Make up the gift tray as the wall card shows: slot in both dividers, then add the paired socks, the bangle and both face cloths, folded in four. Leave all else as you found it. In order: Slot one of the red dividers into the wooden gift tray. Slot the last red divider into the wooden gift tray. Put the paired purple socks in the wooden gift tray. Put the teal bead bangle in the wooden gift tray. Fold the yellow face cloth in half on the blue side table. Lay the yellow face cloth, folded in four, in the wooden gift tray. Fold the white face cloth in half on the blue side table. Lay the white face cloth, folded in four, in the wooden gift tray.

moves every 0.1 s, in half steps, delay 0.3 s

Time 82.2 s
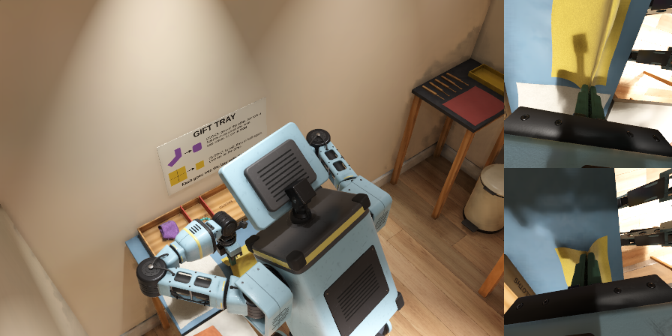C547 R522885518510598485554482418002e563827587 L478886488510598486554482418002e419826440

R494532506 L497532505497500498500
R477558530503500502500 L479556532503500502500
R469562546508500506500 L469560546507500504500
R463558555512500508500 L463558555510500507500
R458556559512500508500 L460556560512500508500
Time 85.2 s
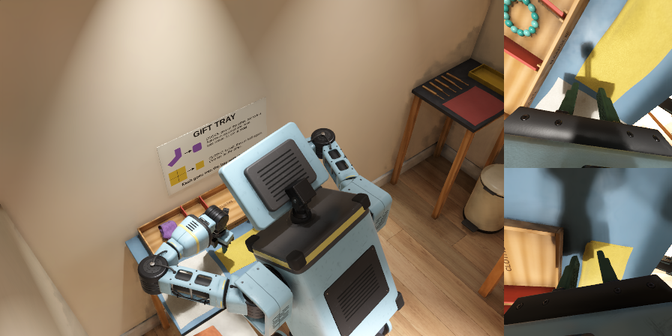C547 R503891545503599489584492447034e568829589 L464892508499600505585503447034e420828442

R499498494484438502503 L540496484506436499500e506500523
R482496481487440505500 L553496492505440496500e513508542
R461496464488444507500 L569498501505444496500e520514564
R436496452490454508500 L572500515505452496500e530508581
R420500446493462507500 L566502527502460497500e533512580
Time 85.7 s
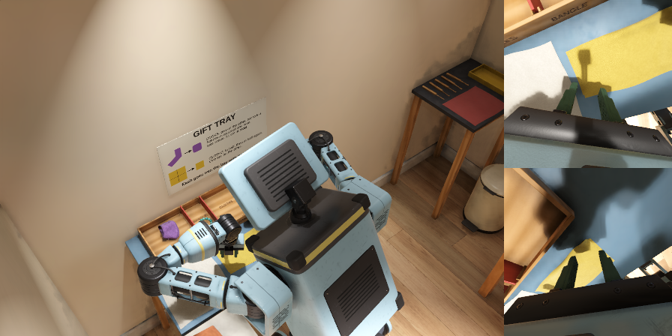C547 R504890543513596477599488509040e566831588 L475890499494599510599505509039e420828443

R424502451494468508500 L561502534502466497500e538516576
R437500460497472508500 L554502534502470497500e537512566
R464502478498484506500 L535502523502482497500e524504540
Le507500512
L502500501
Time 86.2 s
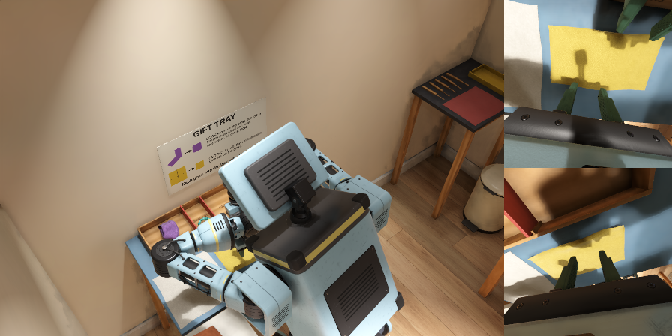C547 R487890532517595475587497549040e547833579 L493890504493599510587501549039e428832462

hold
R500500500500500500500
hold
hold
R502516497500498500500 L502518497500498500500
R503532495 L503536495
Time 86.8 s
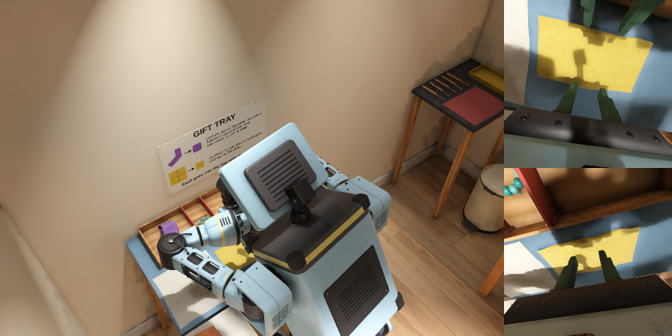C547 R483890529516596476583500556040e543834576 L497890507493599511583500556039e431832467

R506546494500498500500 L503548495500498500500
R505550496500498500500 L502554497500498500500
R502548497500498500500 L502548497500498500500
R501538498 L501538498
R501520498 L500520500
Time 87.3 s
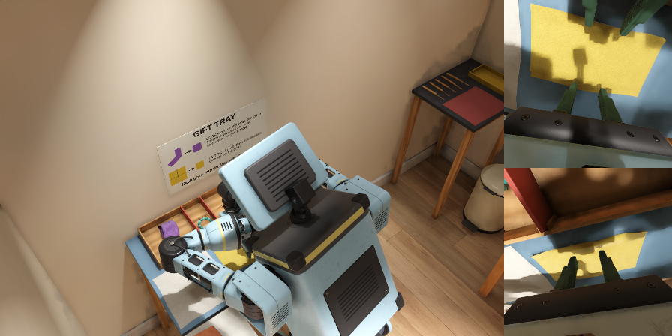C547 R484897528517596476582500557040e543837576 L498898506493599510582500557039e431837467

R500508500
L500506500
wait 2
R500504500
L500504500
R501506498
R503506499500500500490 L500506500500500500490
hold
R500506500500500500490 L500504500500500500490
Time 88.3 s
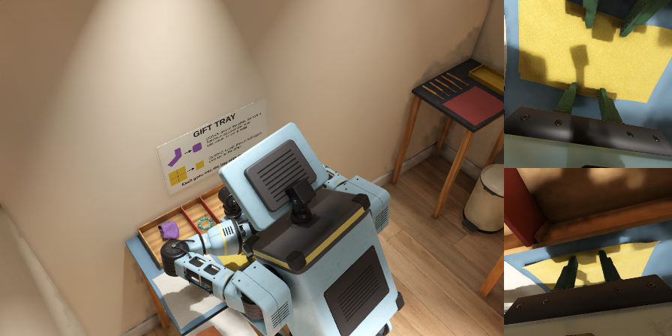C547 R484904528517596476582500557040e543842575 L498904505493599510582500557040e432842467

R500506500500500500490 L500504500498500499490
R501508498500500500490 L500506500498500499490
R502508501500500500490 L500506500500500500490
R502506501498500499490 L499506502500500500492
R502506501498500499494 L498504499500500500495
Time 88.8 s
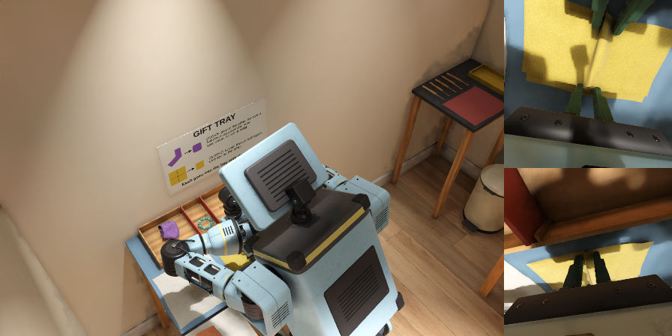C547 R484904527517596477582500557020e543842575 L498904505493599510582500557017e432842467

R500508500500500500495
R500508500 L498506499
hold
hold
R503484499500500500490 L498484499
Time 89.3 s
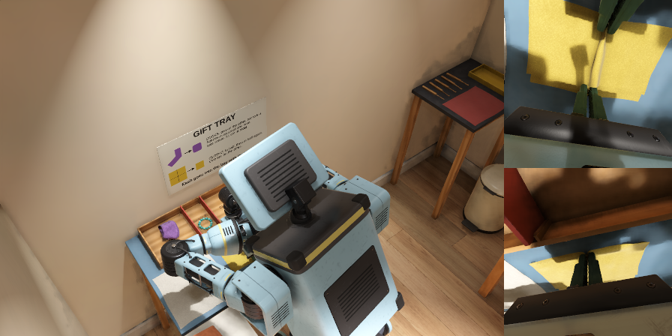C547 R484904527517596476582500558004e543842575 L499904505493599511582500557006e432842467

R503458499 L497456501
R500426500500500500500 L498428503498502499500
R500410500 L497408505e496442502
R497402505502500501500 L494402508503502502500e498432503
R493400510505500503500 L489402512507502504500e497434501
R487404515507500504500 L486404517507500504500e501436498
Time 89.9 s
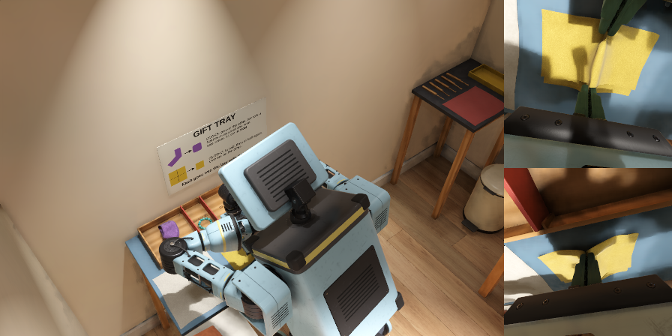C547 R484895527517596476582500558002e543838576 L498896506493599510582500557003e431837467

R478408522508500506500 L479406524507500507500
R459424535508502510500 L461424536505500511500
R442446547505502513500 L442446547503498514500
R427468559503502517500 L427468559502498516500
R420486562503502517500 L419486563502498516500
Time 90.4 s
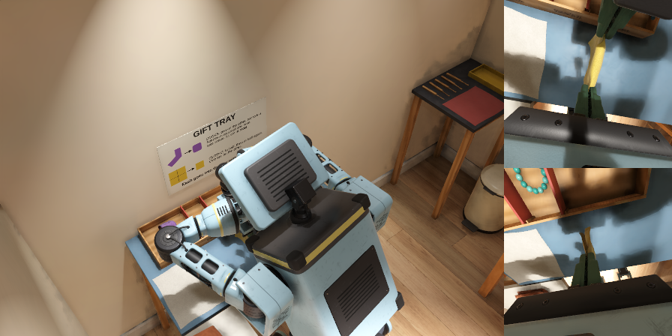C547 R481869531513597481582500557002e542822576 L495869510490598515583500556003e431820467

R415498561502502516500 L417498562500500514500
R414502563502504518500 L417500562502500516500e500492500
R416502564502504518500 L419500563502498516500e504492505
R420502562503502517500 L422500563502498516500e506494509
R431502552503502514500 L433502554500500514500
